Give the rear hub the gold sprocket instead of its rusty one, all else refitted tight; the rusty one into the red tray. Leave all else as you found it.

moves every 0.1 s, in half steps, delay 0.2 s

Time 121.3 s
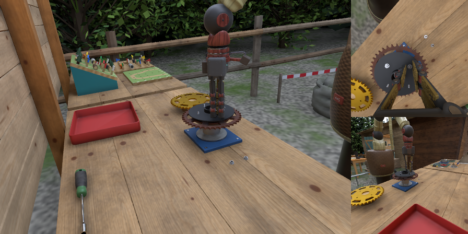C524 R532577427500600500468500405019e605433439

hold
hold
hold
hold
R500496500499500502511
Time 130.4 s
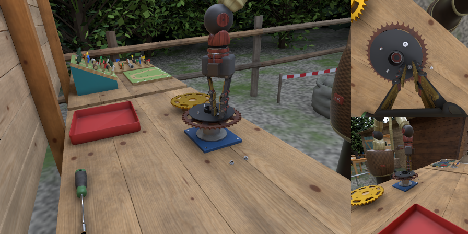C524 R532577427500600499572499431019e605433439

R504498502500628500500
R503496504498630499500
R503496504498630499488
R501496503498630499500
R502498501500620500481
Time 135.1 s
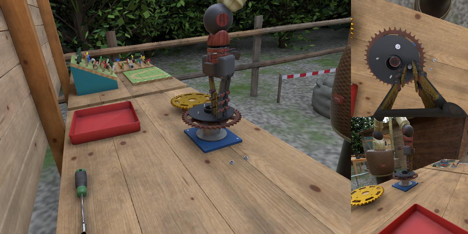C524 R531577427501600499546499411019e605433439

R504498502500630500488
R502496501500630500500
R502496501500620500481
R502496501498578499500
R504498502497534501500
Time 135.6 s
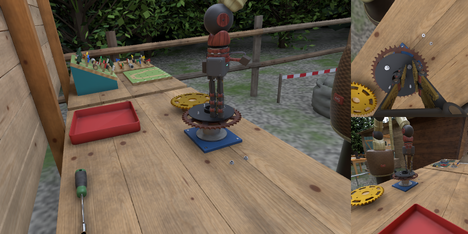C524 R531577427500600500440500420019e605433438

hold
R500496500
hold
hold
hold
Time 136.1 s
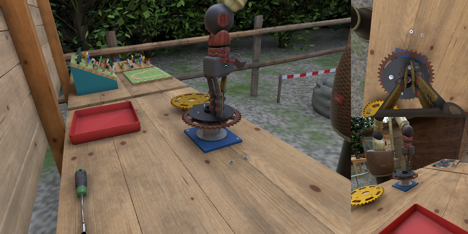C524 R532577427500600499422500437007e605433439

R499496502500450500500
R499496502501400503500
R499496502501370503500
R499496502499368502500
R499496502500368500500
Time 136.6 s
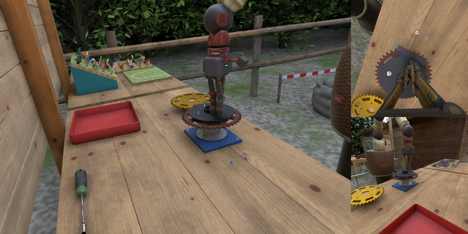C524 R532577427500600499455500411007e606433439

R499496502500370500500
R499496502501368503500
R500496500501368503500
R500496500499368502500
R500496500500370500500
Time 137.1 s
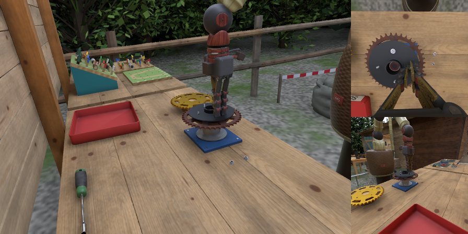C524 R532577427501600499560499420007e605433439

R500496500499370502500
R500496500501370503500
R500496500501370503500
R500496500501378503512
R502496501499420502500
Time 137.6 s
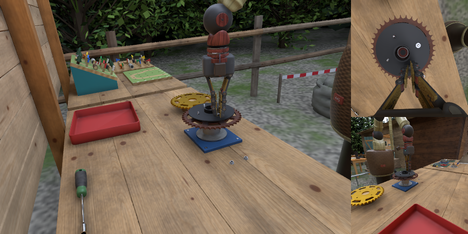C524 R531577427501600499598500520007e605433439

hold
R501496503500494500500
hold
hold
hold
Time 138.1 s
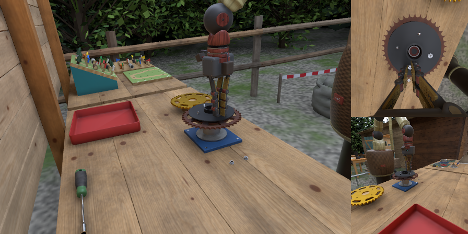C524 R531577426501600499579500562016e605433439

hold
R504494502499508502500
R504496502500550500500
R504496502500596500500
R504498502500622500500
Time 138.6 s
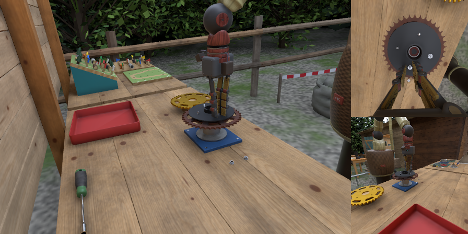C524 R531577427500600499581500558019e606433439

R504496502500628500500
R504496502498630499500
R501496503498630499500
R501496503500630500500
R503496504500628500500
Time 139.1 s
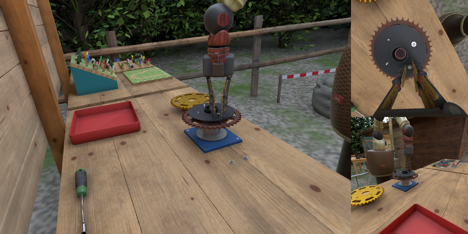C524 R532577427500600499591499458019e606433439

R504496502500628500500
R504496502498628499500
R502496501498630499500
R502496501500630500488
R504498502500630500500
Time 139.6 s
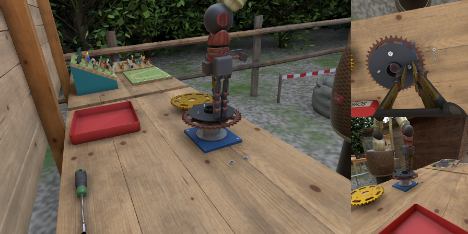C524 R532577427500600499503499400019e605433439

R504498502500620500481
R504496502497580501500
hold
R500496500499506502500
hold
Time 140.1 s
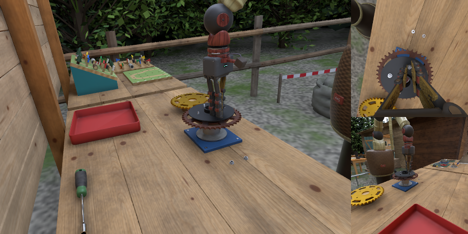C524 R532577427500600499423500436008e606433439

hold
hold
hold
R499496502499450502500
R499496502499400502500
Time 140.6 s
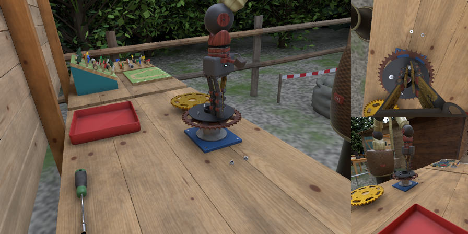C524 R532577427501600499422500437007e605433439

R499496502499372502500
R499496502502368501500
R499496502501368503500
R499496502501368503500
R499496502499368502500
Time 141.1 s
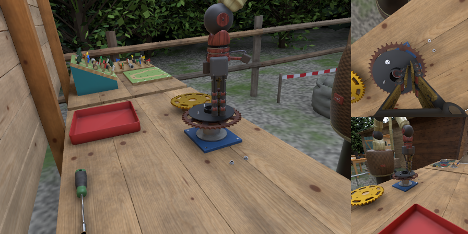C524 R532577427501600500509500400007e605433439

R500496500500368500500
R500496500502370501500
R500496500501370503500
R500496500499370502500
R500496500499368502500
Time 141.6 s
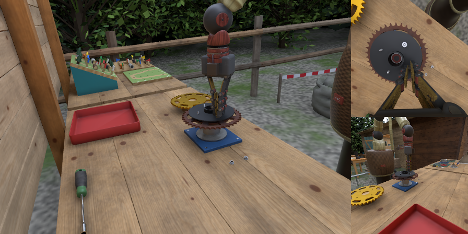C524 R531577427500600500593499464007e605433439

R500496500501370503500
R502496501501378503512
R502496501500420500500
R501496503500466500500
hold
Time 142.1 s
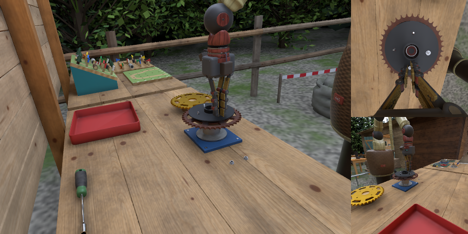C524 R532577426501600499580500559007e605433439

hold
hold
R504496502
hold
R504496500500508500500
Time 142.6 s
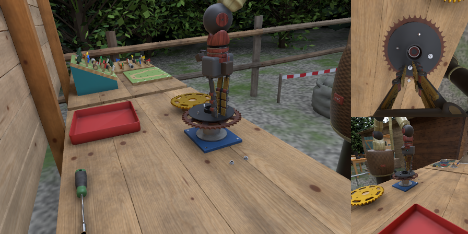C524 R531577427501600499579500561019e605433439

R504496502500548500500
R504496502500594500500
R503496504500622500500
R503496504500628500500
R503496504498630499500
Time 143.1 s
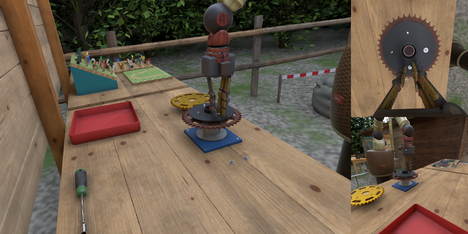C524 R531577427500600500599500513019e606433439

R504496502497630501500
R504496502500630500500
R504496502500628500500
R502498501500628500500
R502498501498630499500
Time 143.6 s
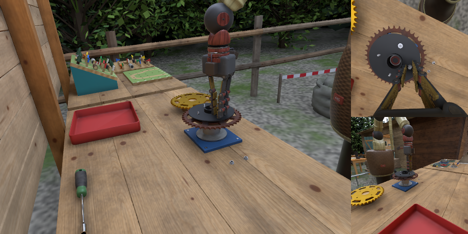C524 R532577427500600500555500417019e606433439

R502496501498630499500
R503496504498628499488
R504496502500628500500
R504496502500622500481
R502496501500580500500
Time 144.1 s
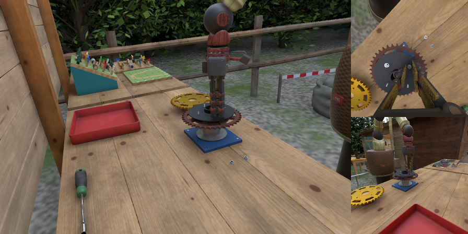C524 R532577427500600499450500413019e606433439

R503496504500534500500
R500496500
hold
hold
hold
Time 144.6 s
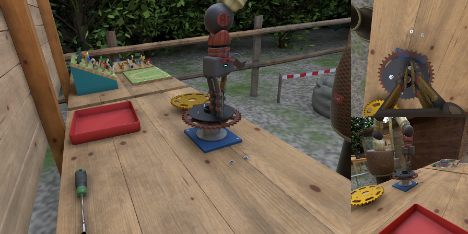C524 R532577427501600500422501437007e605433438

hold
R499496502499450502500
R499496502499400502500
R499496502499372502500
R499496502499370502500
R499496502499368502500
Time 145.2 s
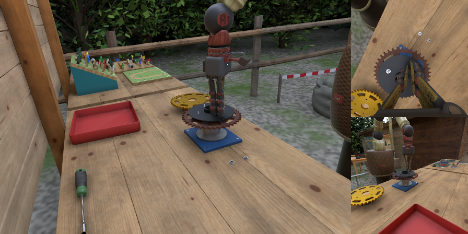C524 R532577427501600500465500406007e605433439

R499496502499368502500
R500496500501368503500
R500496500501368503500
R500496500502368501500
R500496500500370500500
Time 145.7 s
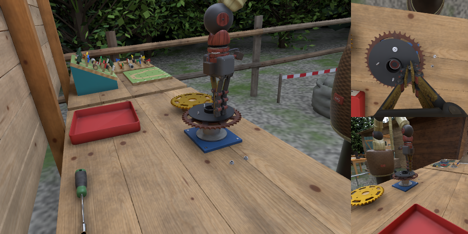C524 R532577427500600499569499427007e606433439

R500496500500370500500
R500496500499370502500
R502496501499370502500
R502496501499378502512
R502496501501420503500
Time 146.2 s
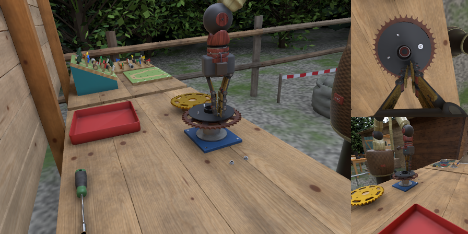C524 R531577427501600499595500530007e605433439

R502496501501466503500
hold
hold
R503496504
hold
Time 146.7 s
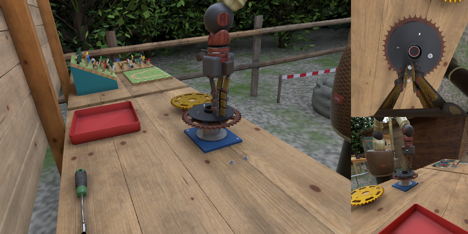C524 R531577426500600500579500562017e606433438

hold
hold
hold
R502496501500508500500
R504496502498550499500
R504496502498596499500
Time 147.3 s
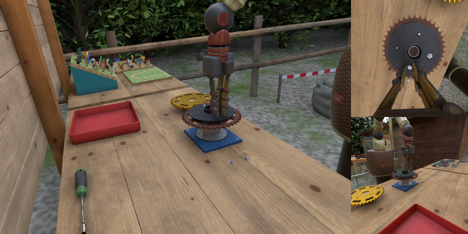C524 R531577427500600500579500561019e606433439

R503498504498622499500
R503498504500628500500
R504496502500628500500
R502496501500628500500
R502496501498628499500
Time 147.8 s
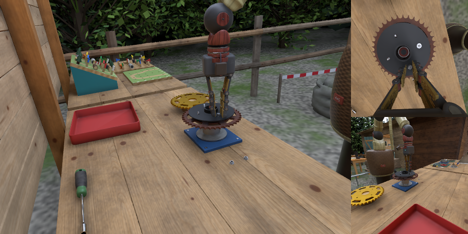C524 R532577427500600499598500479019e606433439

R504498502498630499500
R504496502498630499500
R504496502500630500500
R501496503500628500500
R502496501500628500488
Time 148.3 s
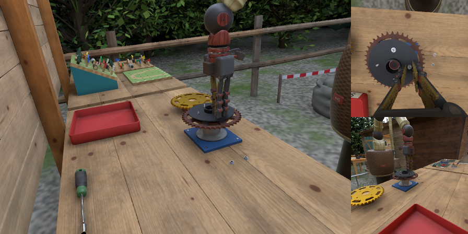C524 R532577427500600499525499403019e606433439

R502496501498630499500
R504496502498622499481
R503496504498580499500
hold
hold
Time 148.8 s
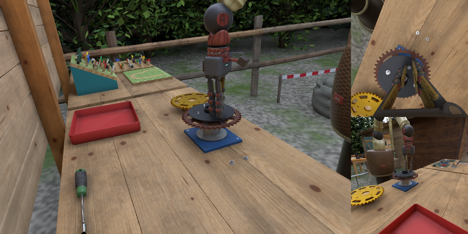C524 R532577427501600499427500432015e606433439

R500496500501500503500
hold
hold
hold
R499496502499450502500
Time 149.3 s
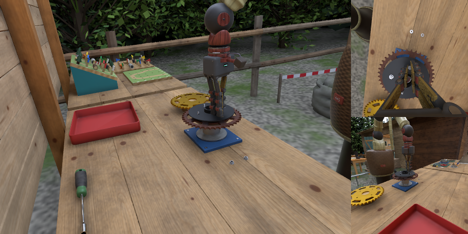C524 R532577427500600500422500437007e606433439

R499496502499400502500
R499496502500372500500
R499496502500368500500
R499496502499368502500
R499496502499368502500
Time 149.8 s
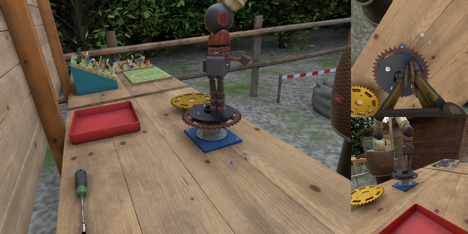C524 R532577427501600500475500403007e605433439

R500496500501368503500
R500496500501368503500
R500496500501370503500
R500496500500370500500
R500496500500372500500
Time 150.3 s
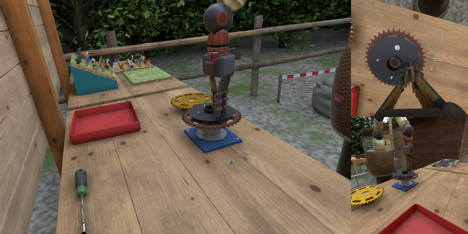C524 R532577427500600499577499436007e606433439

R500496500499372502500
R502496501501370503500
R502496501501378503512
R502496501499420502500
hold
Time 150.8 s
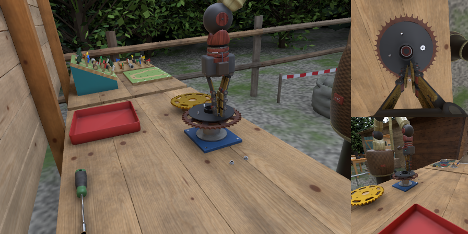C524 R531577427501600500591500541007e606433438

R503496504500494500500
hold
R504496502
hold
hold
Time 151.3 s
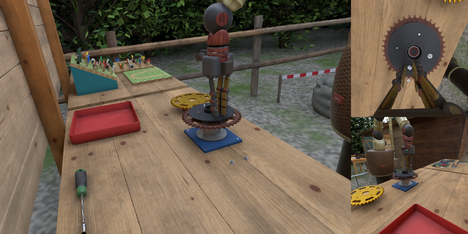C524 R531577427501600499579500562019e606433439

R504496502499508502500
R504496502499550502500
R503496504500596500500
R503498504498622499500
R504498502498628499500
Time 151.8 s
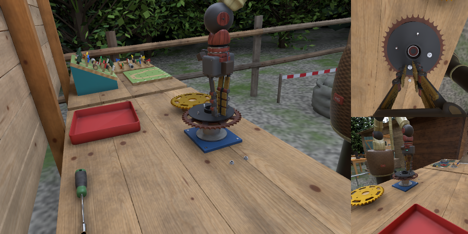C524 R531577427500600499585501552019e606432439

R504496502498630499500
R502496501500630500500
R504496502500628500500
R504496502498628499500
R504496502498630499500
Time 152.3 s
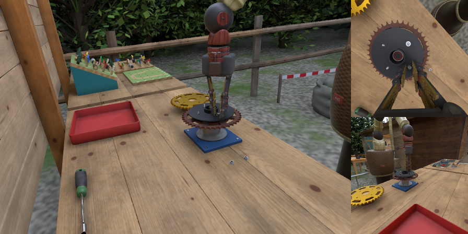C524 R532577427500600499579500439019e606433439

R501496503498630499500
R501498503500628500500
R501496503500628500488
R504496502498630499500
R504496502498622499481
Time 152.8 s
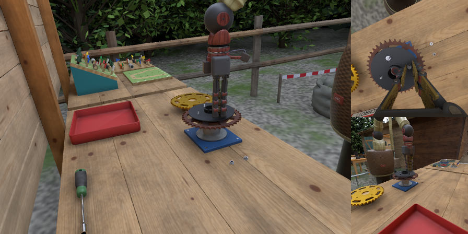C524 R531577427500600500481500402019e606433439

R504496502498580499500
hold
R502496501500506500500
hold
hold
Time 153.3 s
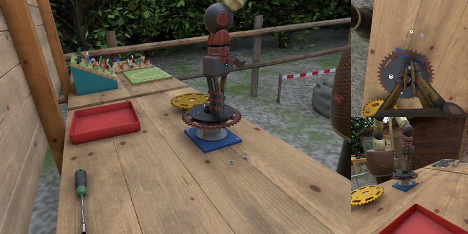C524 R532577427501600499423500437008e606433439

hold
hold
R499496502499450502500
R501496503499400502500
R501496503499372502500
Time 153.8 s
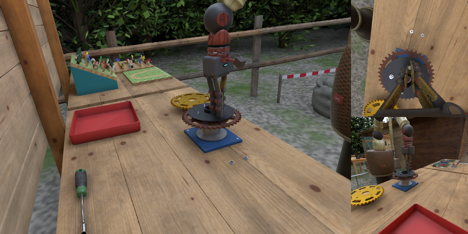C524 R532577427501600500423500436007e605433439

R499496502499368502500
R499496502501370503500
R499496502501370503500
R500496500501370503500
R500496500500370500500
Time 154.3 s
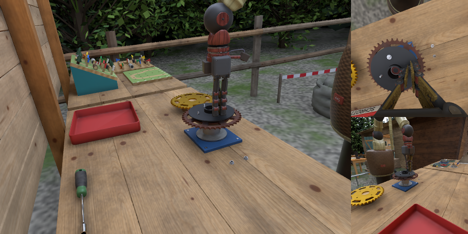C524 R532577427500600499531499405007e606433439

R500496500500372500500
R500496500499372502500
R500496500501372503500
R502496501501370503500
R502496501501370503500
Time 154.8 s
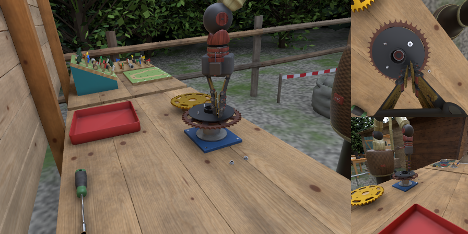C524 R531577427501600499599499486007e606433439

R502496501500378500512
R502496501500420500500
hold
hold
R503496504499500502500
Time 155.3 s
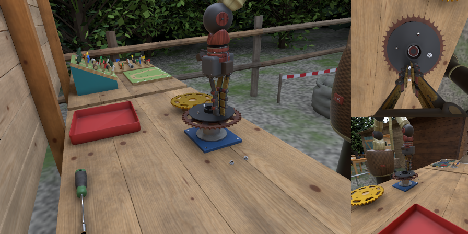C524 R531577426501600499579500562007e606433439

R503496504
hold
hold
R504496502500508500500
R504498502500550500500
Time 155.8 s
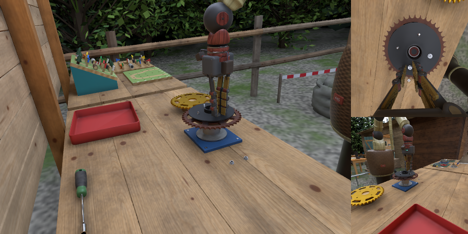C524 R531577427500600499579500562019e606433439

R504498502500596500500
R505498503500622500500
R504496502498628499500
R504496502498630499500
R501496503498630499500
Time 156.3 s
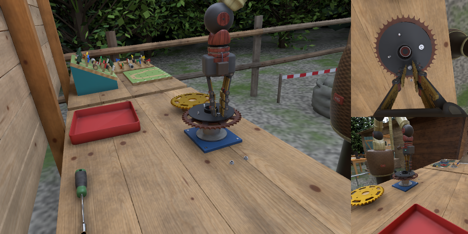C524 R532577427500600499600500491019e606432439

R504496502500628500500
R502496501500628500500
R504496502500628500500
R501496503498630499500
R504496502498630499500
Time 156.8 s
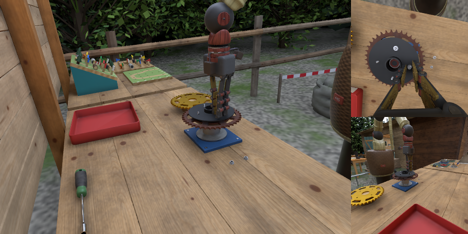C524 R532577427500600500546500411019e606432439

R502496501498630499488
R504496502500628500500
R501496503500620500481
R504496502500580500500
hold
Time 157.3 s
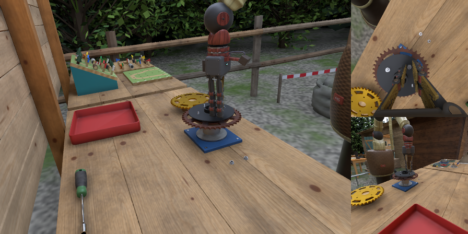C524 R532577427500600500433500426016e606433439

hold
hold
hold
hold
R500496500499500502500
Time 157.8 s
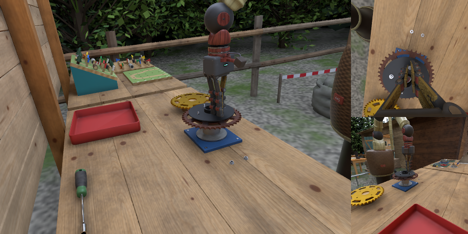C524 R532577427501600500423501436007e606433439

hold
hold
R499496502499450502500
R499496502499400502500
R499496502500372500500
R499496502500370500500
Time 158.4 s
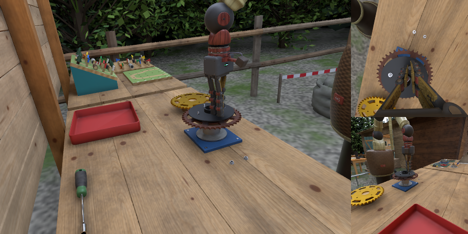C524 R532577427500600499446500416007e606433439

R499496502499368502500
R499496502499368502500
R500496500501368503500
R500496500501370503500
R500496500499370502500
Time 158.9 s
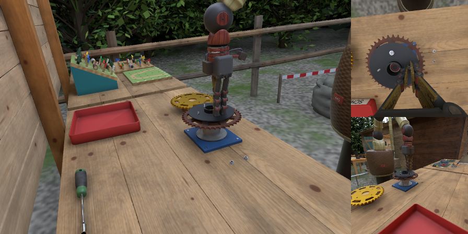C524 R532577427501600499551499414007e606433439

R500496500500370500500
R500496500502370501500
R500496500501370503500
R502496501499370502500
R502496501499378502512
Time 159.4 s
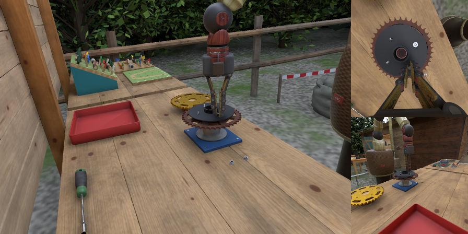C524 R531577427501600500600499508007e606433439

R502496501499420502500
R502496501499466502500
hold
hold
hold
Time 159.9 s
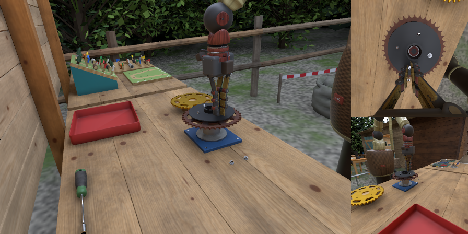C524 R532577426500600499579500562007e606433439

hold
hold
hold
hold
hold
